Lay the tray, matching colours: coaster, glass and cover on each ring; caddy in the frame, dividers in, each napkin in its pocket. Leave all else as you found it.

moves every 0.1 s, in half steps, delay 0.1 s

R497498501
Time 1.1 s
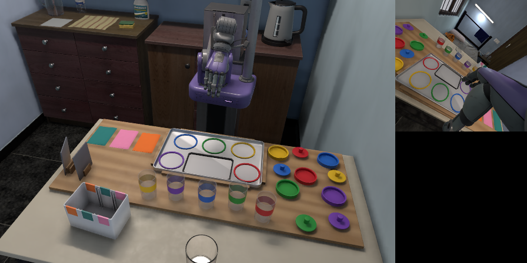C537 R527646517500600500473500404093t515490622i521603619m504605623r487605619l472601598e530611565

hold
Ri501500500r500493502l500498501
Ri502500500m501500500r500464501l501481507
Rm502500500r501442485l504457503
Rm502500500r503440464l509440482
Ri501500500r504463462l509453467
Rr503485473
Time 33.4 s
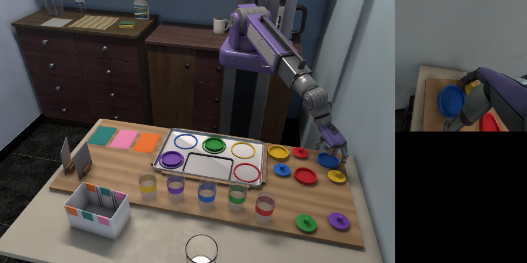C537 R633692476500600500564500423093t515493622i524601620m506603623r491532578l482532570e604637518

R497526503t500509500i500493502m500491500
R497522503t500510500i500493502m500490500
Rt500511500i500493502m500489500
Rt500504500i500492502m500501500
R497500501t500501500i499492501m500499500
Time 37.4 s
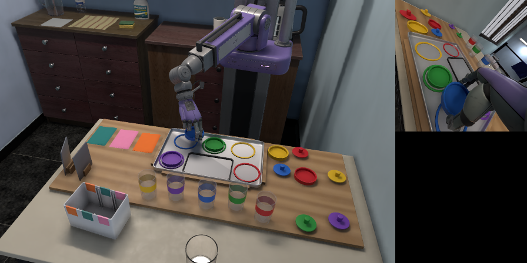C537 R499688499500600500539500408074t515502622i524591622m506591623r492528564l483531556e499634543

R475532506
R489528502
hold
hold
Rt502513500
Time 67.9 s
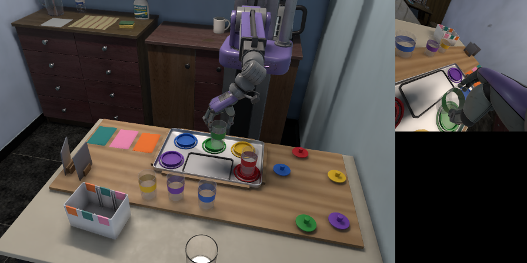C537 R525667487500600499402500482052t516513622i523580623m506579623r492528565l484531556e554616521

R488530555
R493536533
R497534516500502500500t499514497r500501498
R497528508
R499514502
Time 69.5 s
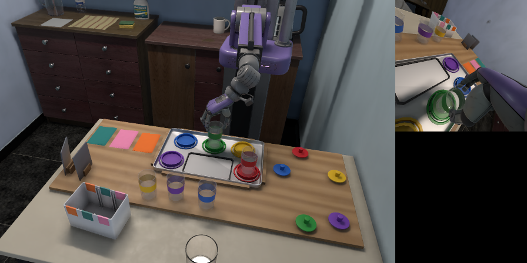C537 R524677495500600500401500483053t515513622i524580623m506580623r493529564l483531556e554624529

Rr499500500l501500500
Rt500499500i500501500m500501500r501500500l501500500
Rt500499500i500501500m500501500r501500500
R499500502t500495500i500505500m500505500r500500501l500500501
R499498502t500493500i500508500m500509500r499501505l500500506
R497482501t500491500i500511499m500510500r499501506l500499508
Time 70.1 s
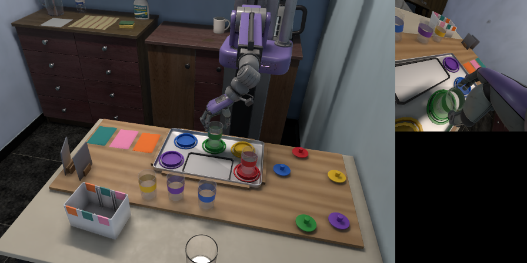C537 R524677495500600500401500483065t515507622i524586623m506587623r492529566l483531557e554624529

R497464497t500495500i500507499l499501507
R496454475r500500505l500501505
R493456447r500500505
R490470418501498498500l500501502
R488486399501494498500r499501503l500501502
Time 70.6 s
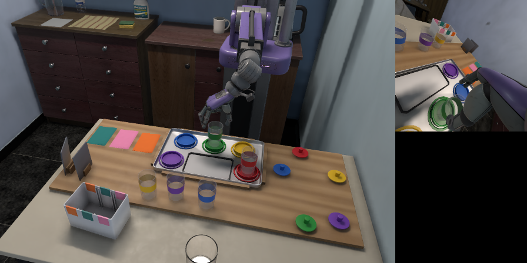C537 R523668486500600500402500483076t515502622i524593622m506593623r492530575l483531565e552617519

R486496392500494500500r499502503l499501505
R484498391499494502500
R486500392l500501502
R486500392498496499500l500500502
R486500392498496499500
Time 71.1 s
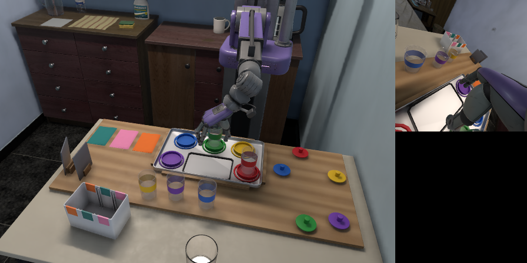C537 R519668458500600501402500478076t515502622i524593622m506593623r491532578l482532570e549617492

R486500394498494499500
R486500398
R487498403497496501500
R489500409497496501500
R490502423498494499500
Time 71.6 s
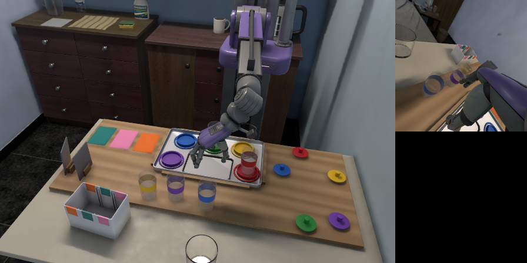C537 R516668431500600501403500475076t515502622i524593622m506593623r491532579l481532571e545617467

R492504438
R491506451
R495510466
R496512480
R498508493
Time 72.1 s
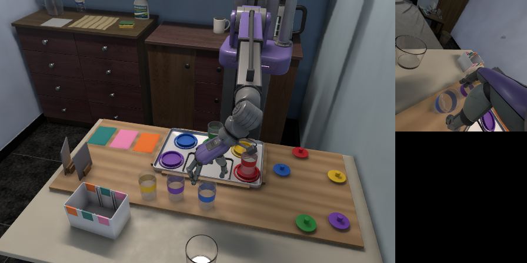C537 R515671419501600500404501473076t515502622i524593622m506593623r491532579l481532571e543619455

hold
hold
hold
R499516502t500501500i500498501m500499500
R499532502t500505500i500495501m500496500
R499538502t500508500i500492501m500492500
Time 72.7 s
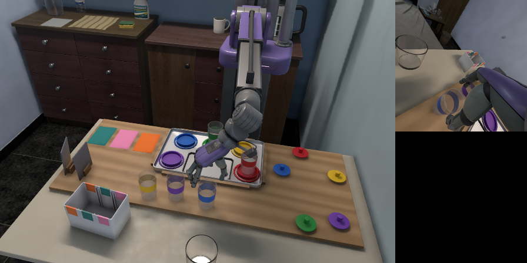C537 R515674419501600500404501473075t515502622i524592622m506593623r491532579l481532571e543623455

R499530502t500510500i500490501m500490500
R499518504t500509500i500489500m500489500
Rt500507500i500491500m500495500
Rt500502500i500505500m500495500
Rt500499499i500503500m500498499r500500499l501500500
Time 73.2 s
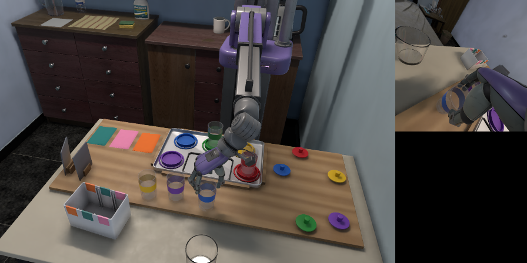C537 R515679419501600500404501473054t515512623i524580623m506581623r491532579l481532571e543627455

Rt500505499i499498500m500495499r500499496l501500497
Rt500511498i499493500m500492498l502499496
Rt500512499r500499496
R499494504t500514498i500493499m500489498r500499496l502500496
R497482508r500499496l502500496
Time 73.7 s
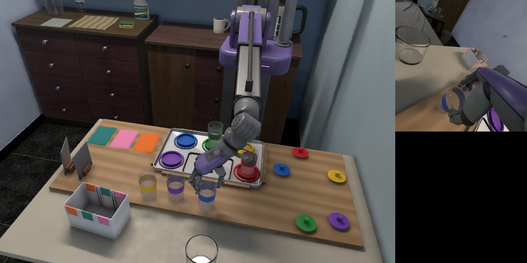C537 R515679419501600500404501473052t515512622i524580623m507580623r491530575l483531566e543627455

R495468520r500499496l501499496
R490460543t500515497r500499496l501499496
R483460568
R476462589500502500500t500514498m499489498r500499496l500500497
R474466601
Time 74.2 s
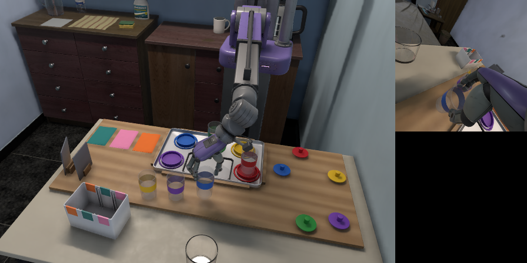C537 R512671431500600500404500473052t516513622i524580623m507580623r492529570l484530560e541619467

R474470607500504500500r500499496l500501498
R474474607r500500496
R472478607
R472482607502502501500
R472488607r500500497
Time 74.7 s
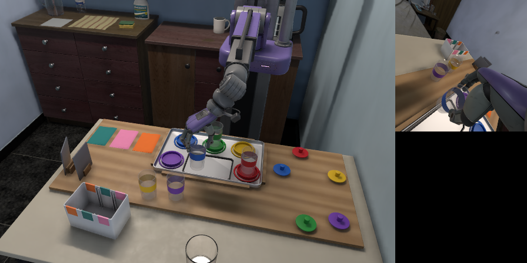C537 R505665458500600500403500475052t516513622i524580623m506579623r492529566l483531557e536615493

R473494609
R473498609500502500500
R473502611
R473506605500504500500
R477510600
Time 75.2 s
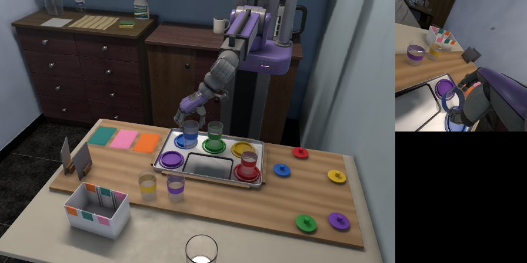C537 R499666485500600499403500477052t515513622i524580623m506579623r492528565l483531557e532615519

R479514588502502501500
R481520574
R487530551
R494536530
R497532514
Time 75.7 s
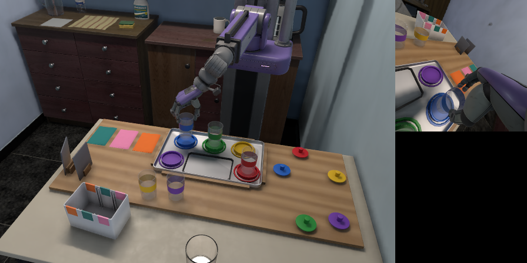C537 R495673501500600500403500478052t516513622i524580623m506579623r492528565l483531557e530621534

R499524504
R499512502
hold
R499498502
hold
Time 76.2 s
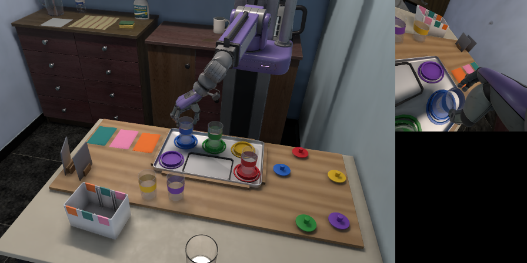C537 R495676501500600500403500478052t516513622i524580623m506579623r492528565l483531557e530624534

hold
R499500502t500507499i499497500m500494499r500500499
R500502500t501500500i500501500m500501500r500501500l501500500
Rt500499500r499500500l500500499
Rr500500499l499500500
Rt499499500i500501500m500501500r500500499l500500501
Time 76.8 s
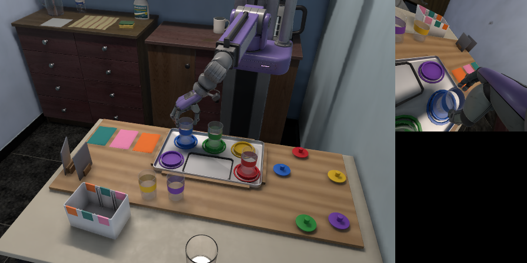C537 R495677501500600500403500478055t516511622i524581623m506581623r492529565l483531556e530624534

Rt500499500l500500501
Rt500495500i500505500m500505500r500500501
R499496502t500493499i500507500m500508499r500500505l500500505
R499482502t499491500i500508500m500510500r500499506l500500509
R499466497t499495500i500507500r500502508l500500506
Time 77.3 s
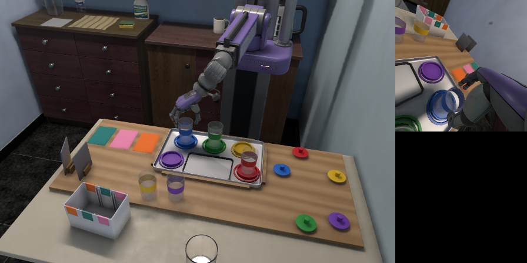C537 R495676501500600500403500478070t516504622i524589623m506590623r492528570l483531561e530623534

R498456476m500504500l500501507
R497456448r499502505l500501506
R494468420500496500500r499501504l500501506
R491484402500494500500l500501502
R491496396500492500500l500501502
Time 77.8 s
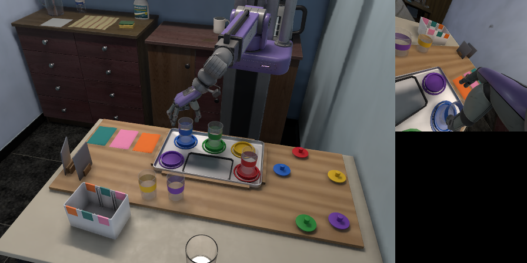C537 R494667486500600501403500476076t515502622i524593622m506594623r491531578l482532569e528616520

R494500394498492499500
R493500392498494499500
R493500392498494499500
R492500394497494501500
R494498394497494501500
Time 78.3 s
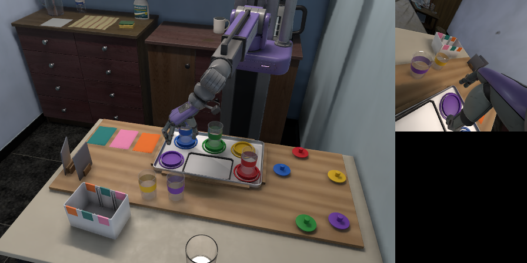C537 R492668459500600501405500470076t515502622i524593622m506594623r491531578l482532570e524617494

R493498398498494499500
R492500404498492499500
R494502413500492500500
R494502426499494502500
R495504439497496501500
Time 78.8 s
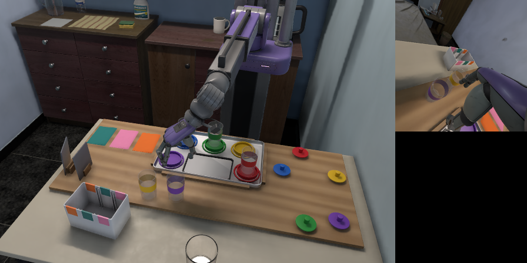C537 R490668435500600501406501465076t515502622i524593622m506594623r491531578l482532570e522617472

R495506452
R498510470
R498512482
R498508493
hold
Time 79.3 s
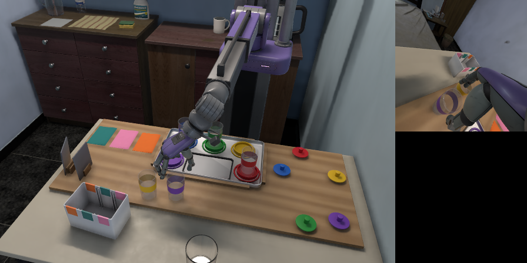C537 R490671426500600500407500464076t515502622i524593622m506594623r491531578l482532570e521620464

hold
hold
R499516502t500503500i500496501m500497500
R499532502t500507500i500493501m500493500
R499538502t500510500i500490501m500490500
R499530502t500510500i500490500m500489500
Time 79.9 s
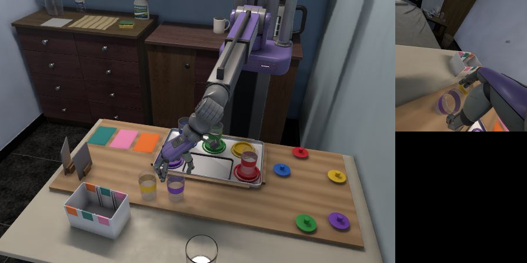C537 R490676426500600500407500464067t515506622i524587623m506589623r491531578l482532570e521624464

R501518504t500508500i500490500m500489500
Rt500501500i500498500m500495500
Rt500497500i499501500m500499500
Rt501504499i499498500m500497499r500500497l501500499
Rt501511499i499495500m500495499r501499496l501499496
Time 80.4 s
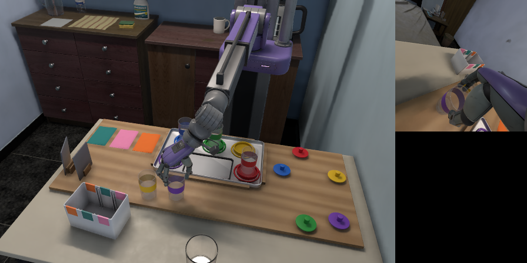C537 R490679427500600500407500464056t515510622i524581623m506580623r491531578l482532570e521627464

Rt501513498i499494499m500493498r501499496
Rt501513498i499491499m500489498r500499496l501499496
R499494502t500515498i500490499r500499496l501500496
R498482506m500489498r500499496
R497466516r500499496l501500496
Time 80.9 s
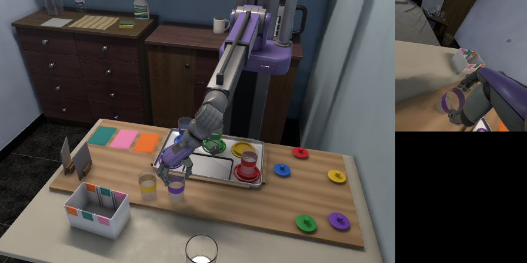C537 R490679427500600500407500464052t515512622i524579623m506578623r492530573l483531563e521626465

R493454538i499492500r500499496l501500496
R491452558
R486452578m500491498r500499496l500500497
R484456592
R482468602t501516497r500500496
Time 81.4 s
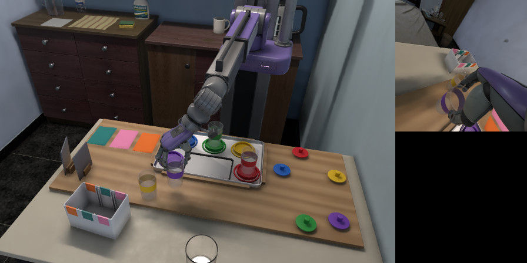C537 R488668439500600500407500464052t515511623i524578623m506578623r492528567l483531558e519617480

R483478604
R485494599
R484506596
R487518582r500501497
R488526568
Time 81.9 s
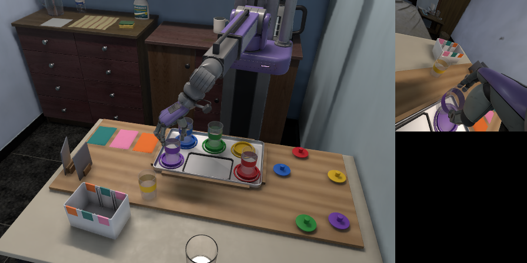C537 R484666464500600499407500464052t515512623i524578623m506578623r492528565l483531557e517616503

R493534544
R496538524
R499532510
R499522504
R499512502
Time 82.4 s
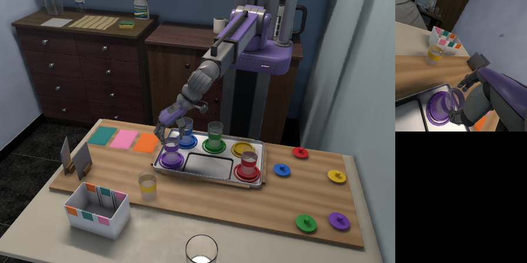C537 R482675472500600500407500464052t515512623i524578623m506578623r492529564l483531557e516624509

hold
hold
hold
R499498502t500508499i500496500m500495499r500500499
R499500502t499500500i500501500m499500500r500500501
R499500502t500499500m500501500r499500500
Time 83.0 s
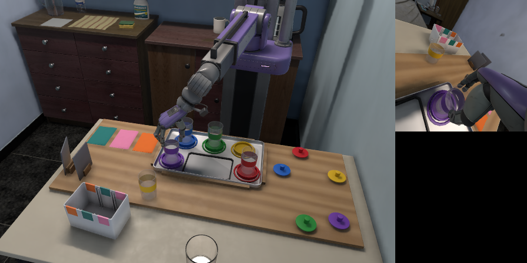C537 R482677472500600500407500464053t515511623i524579623m506579623r492529564l483531557e516624509

Rr500500499
Rt500499500i500501500m500501500r500500499
Rt500499500m500501500
Rt500495500i500505500m500505500r500500501
R501496503t500493500i500509500m500509500r500500503l500500502
R499480502t500492499i500510499m500511500r499501509l500500508
